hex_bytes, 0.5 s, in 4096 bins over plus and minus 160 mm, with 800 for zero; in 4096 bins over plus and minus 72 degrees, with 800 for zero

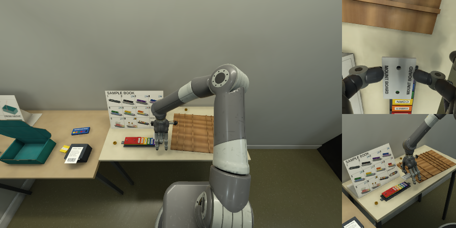R -61 827 503, 0 100 -3, -1 -3 -100, 46, tips 0 -37 159, 30 95 176, 0 33 160, -30 95 176. Base. Camera 901, 0 76 65, 100 0 0

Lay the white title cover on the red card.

20388582E80B80D7FACB5800800800800800800800800800800800800800800800
